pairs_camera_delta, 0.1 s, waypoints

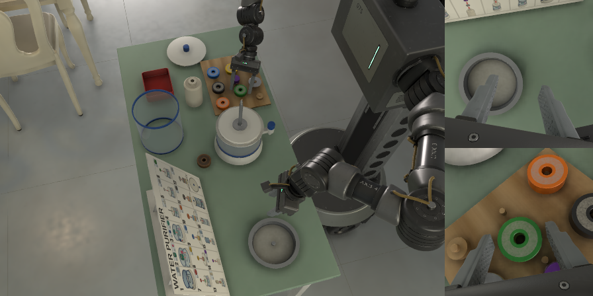R 74 -238 1658, -18 92 36, -96 -24 13, 64. L 146 162 1211, -35 42 84, 14 -86 49, 50. Camera 2077, 0 -49 -87

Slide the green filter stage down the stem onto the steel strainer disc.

R: position x=+1 y=+1 z=+1 rotation rx=+0.0 ry=-0.2 rz=-0.1 | L: position x=+0 y=+0 z=+0 rotation rx=+0.1 ry=+0.7 rz=+0.0
